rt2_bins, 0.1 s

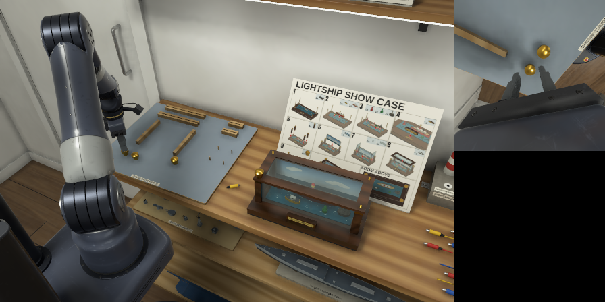R 428 302 56, 0 0 -100, -69 -72 0, 40. Base. Camera -258 -539 877, 64 40 -66, 48 -88 -6

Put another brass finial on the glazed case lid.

0 128 129 123 128 128 128 162 128 128 128
